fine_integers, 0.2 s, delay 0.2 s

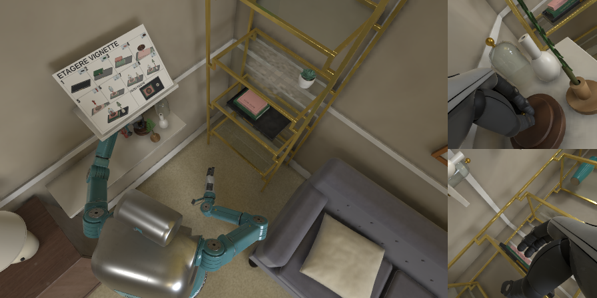R 532 -118 787, 72 9 -68, 68 9 73, 53, tips 15 13 124, 21 80 125, 4 81 125. L 693 357 862, 6 -8 -99, -96 28 -8, 0, tips 15 -40 124, 21 -51 125, 4 -54 125. Base. Camera 33 -247 2169, 44 6 -89, 25 -97 5
53211,-11763,78736,16422,18620,8058,5277,1498,1277,12405,2138,8043,12499,382,8066,12493,69251,35690,86217,-18770,25080,-1595,0,1536,-3987,12351,2138,-5101,12482,369,-5370,12490,0,0,0

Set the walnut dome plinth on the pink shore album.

53205,-11769,78740,16423,18615,8056,5310,1486,1308,12402,2134,8049,12548,386,8073,12492,63078,34638,86543,-21039,23101,-1656,0,1534,-4267,12290,2111,-4918,12416,396,-5227,12426,3,-7,-1
